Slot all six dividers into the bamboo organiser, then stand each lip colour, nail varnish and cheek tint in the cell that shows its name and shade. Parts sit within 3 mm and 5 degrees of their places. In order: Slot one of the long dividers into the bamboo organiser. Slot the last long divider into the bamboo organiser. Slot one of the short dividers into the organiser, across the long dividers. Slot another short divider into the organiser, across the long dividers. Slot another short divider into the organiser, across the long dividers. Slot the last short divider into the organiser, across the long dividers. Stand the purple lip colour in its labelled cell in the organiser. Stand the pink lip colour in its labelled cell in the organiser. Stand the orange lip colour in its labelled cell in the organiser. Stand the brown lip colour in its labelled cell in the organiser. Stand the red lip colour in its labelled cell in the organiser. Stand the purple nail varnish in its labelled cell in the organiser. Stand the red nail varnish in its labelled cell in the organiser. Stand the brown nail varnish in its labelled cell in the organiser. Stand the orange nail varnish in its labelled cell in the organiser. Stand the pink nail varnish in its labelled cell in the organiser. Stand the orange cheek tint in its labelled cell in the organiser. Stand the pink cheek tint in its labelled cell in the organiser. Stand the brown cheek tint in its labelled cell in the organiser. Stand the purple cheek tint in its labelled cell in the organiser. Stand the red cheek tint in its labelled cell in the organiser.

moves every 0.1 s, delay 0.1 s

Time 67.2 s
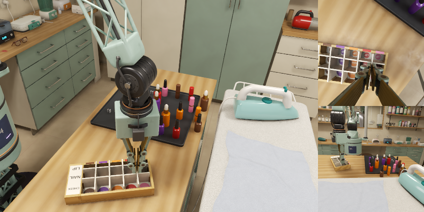C536 R489667398499600501599500516002e432482419

hold
R500501500
hold
hold
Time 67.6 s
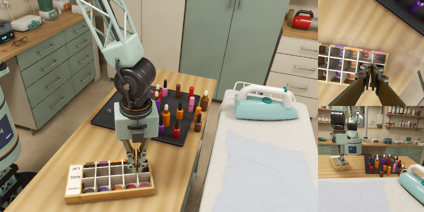C536 R489668398500600501599500516002e432482418

R500500500500500500510
R500500500500500500508
hold
hold
hold
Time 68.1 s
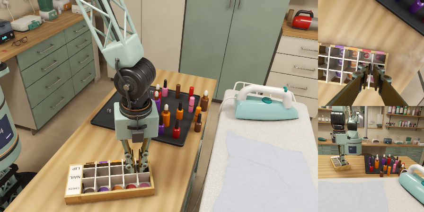C536 R489668398500600501599500516014e432482418

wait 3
R500493500
R500484501
R500471505
R501464512500500501518
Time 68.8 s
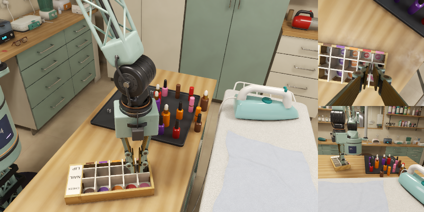C536 R489666398500600500599500516014e430480419

R502464526
R503469539
R503477549
R503483552500500500500
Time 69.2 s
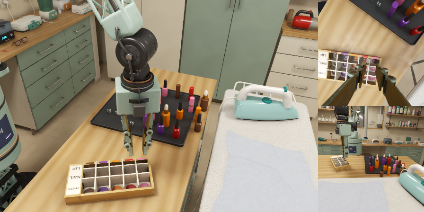C536 R490651408500600500599500516032e423471428

R503488554
R503489554
R504490555
R504492555
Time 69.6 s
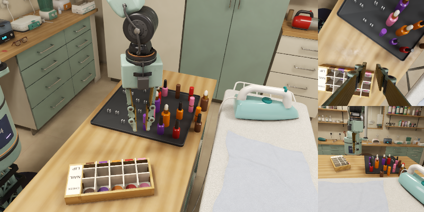C536 R491644430500600498599500516032e420466443

R504494554
R503497552
R503503544
R503509533
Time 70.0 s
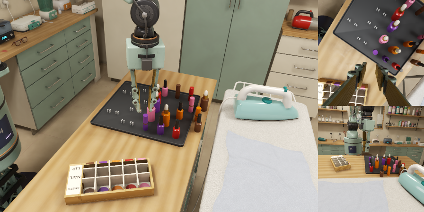C536 R493641453500600498599500516032e419465456

R502512519
R501511508
R500507501
hold
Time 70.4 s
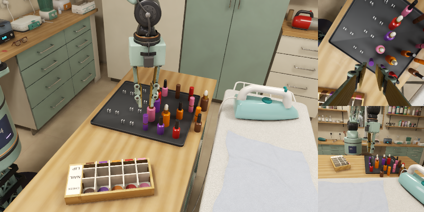C536 R494645462500600499599500516032e422467461

hold
hold
R500505500
R501511500
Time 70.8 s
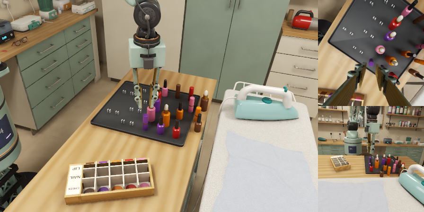C536 R494646462500600500599500516032e422467461

R501521500
R501528500
R500530500
R500528500
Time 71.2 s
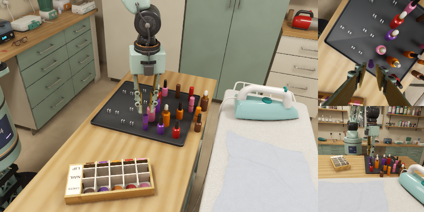C536 R494654462500600500599500516032e428472461

R499521500
R500515500
R500507500
R500503500
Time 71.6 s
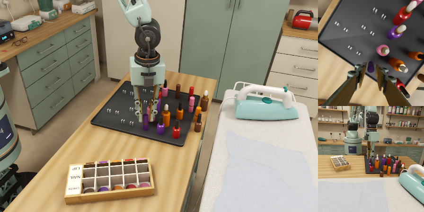C536 R494663462500600500599500516032e434477461

hold
R500500500500500500484
R500500500
hold
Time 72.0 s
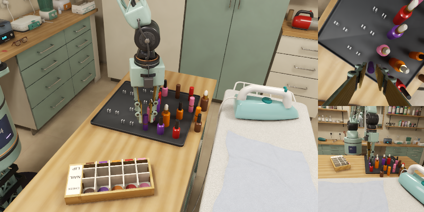C536 R494664462500600500599500516031e435478461

hold
hold
R500500500500500500494
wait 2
R500493500
R500484499
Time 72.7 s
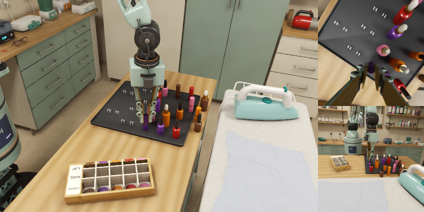C536 R494664462500600500599500516020e435478461

R498471496
R495466491
R486471476
R478482460
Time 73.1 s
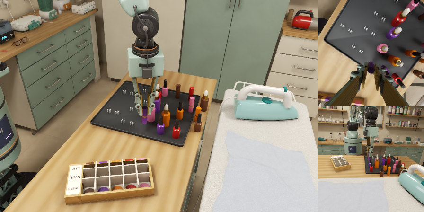C536 R493652460501600500599499516020e427471460

R474490451
R473491451
R473492452
R473492451
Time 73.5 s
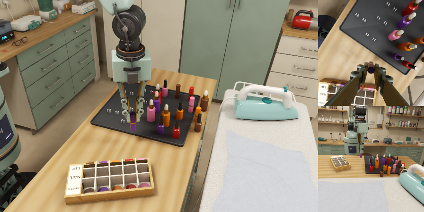C536 R482647440501600502599498516020e418464448

R473492451
R474493451
R473494452
R474495453
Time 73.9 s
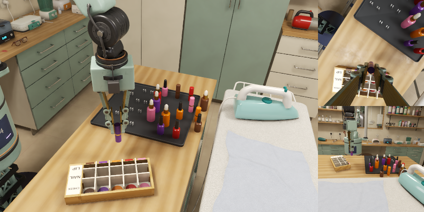C536 R472644422501600502599499516020e409460436

R477496459
R482499468
R490504480
R495507490
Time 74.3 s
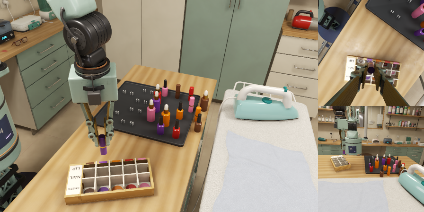C536 R462642405501600502599499516020e403458427

hold
R500502500
hold
hold
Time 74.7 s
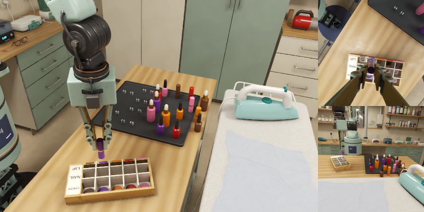C536 R461644403500600500599500516020e404459425

R501506500
R501512499500501500500
R501521499
R500525500
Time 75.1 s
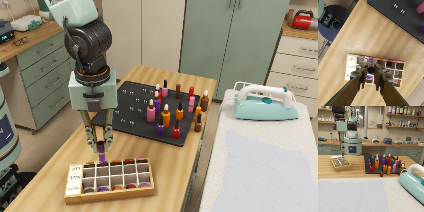C536 R461648402499600500599501515020e406460425

R500528500
R499526500
R500521500
R500517500
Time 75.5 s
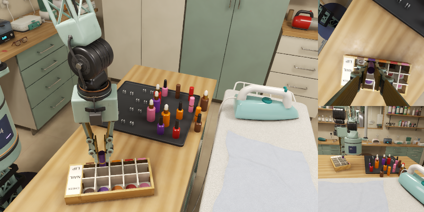C536 R461659402499600500599501515020e414467421

R500510500
R500504500500500499510
R500501500500500500509
R500501500
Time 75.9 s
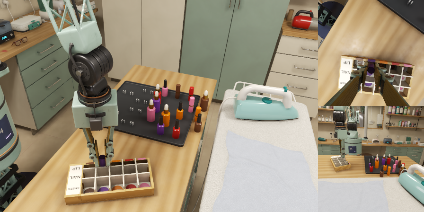C536 R461663402500600500599500515020e418469420

hold
hold
hold
hold
hold
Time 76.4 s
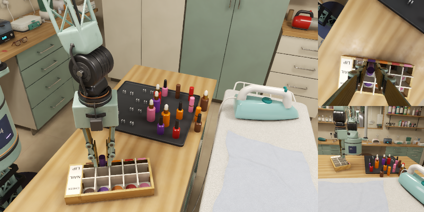C536 R461663402500600500599500515029e418470420

hold
R500493500
R500484500
R501471501
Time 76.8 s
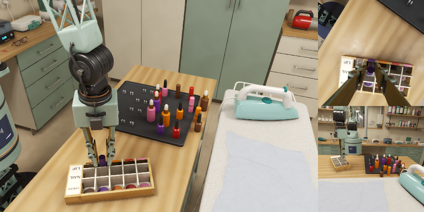C536 R461661402499600500599501515029e417469420

R503461503500500500503
R509457511
R517458520
R526466529
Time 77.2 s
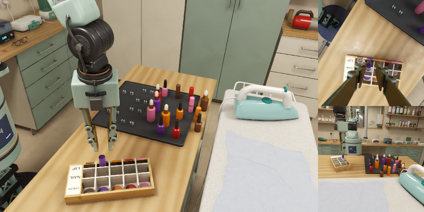C536 R463645405500600500599500515032e407460426

R531474535
R534484539
R536490541
R536495541
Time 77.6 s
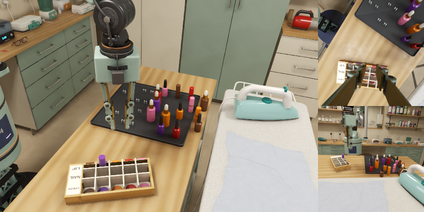C536 R476635420499600499599501515032e405457437

R536498542
R536500542
R537501542
R537504541
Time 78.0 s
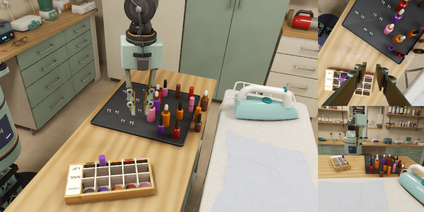C536 R492633437499600499599502515032e413461446

R537505542
R536505542
R537504542
R536505541
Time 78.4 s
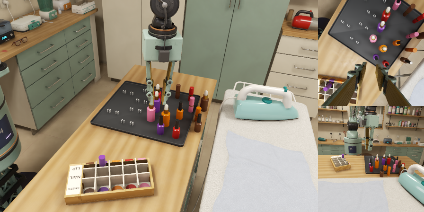C536 R507634454498600499599502515032e422467455

R537505541
R536506542
R536506542
R536507541
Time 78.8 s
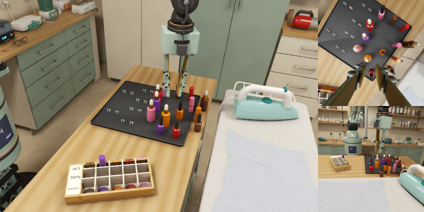C536 R522636472498600499599502515032e432475465

R536509541
R536510540
R534511538
R528514532
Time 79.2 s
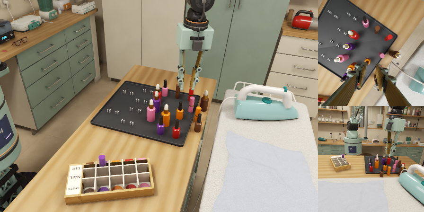C536 R536639486498600499599502515032e442486474

R521515524
R513514514
R506512505
R501508500
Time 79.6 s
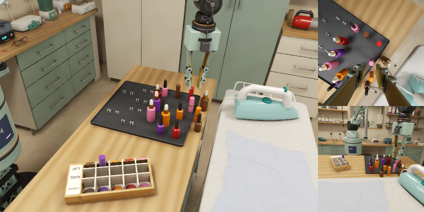C536 R545644497498600499599502515032e449495480

hold
hold
hold
R500505500
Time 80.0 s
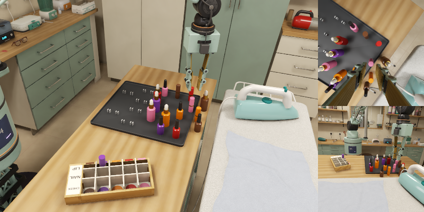C536 R545646497499600500599501515032e449495480

R500511500
R500521500
R500528500
R500530500
